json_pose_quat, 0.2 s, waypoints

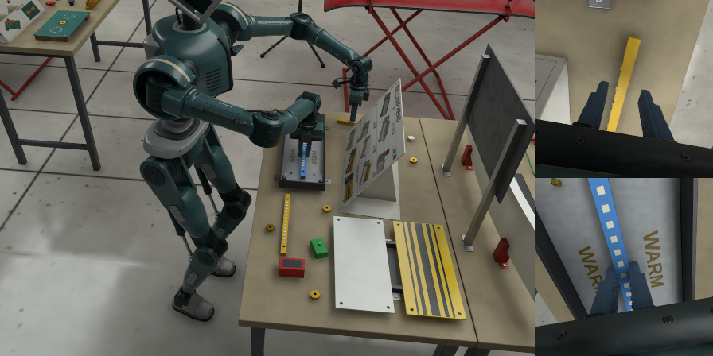R 403 64 36, -1 1 -100, 97 25 -1, 15. L 519 350 46, 1 -1 -100, -9 100 -1, 38. Base. Camera 695 -1267 1092, -23 72 -66, 94 33 3
{"right": {"position": [0.403, 0.064, 0.036], "rotation": [0.007, -0.613, -0.790, -0.002], "gripper": 0.015}, "left": {"position": [0.519, 0.350, 0.046], "rotation": [0.004, -0.045, 0.999, -0.003], "gripper": 0.038}, "base": [0.000, 0.000, 0.000]}

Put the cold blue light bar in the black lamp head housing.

{"right": {"position": [0.403, 0.064, 0.020], "rotation": [0.011, -0.613, -0.790, -0.003], "gripper": 0.000}, "left": {"position": [0.520, 0.351, 0.045], "rotation": [0.003, -0.045, 0.999, -0.003]}}
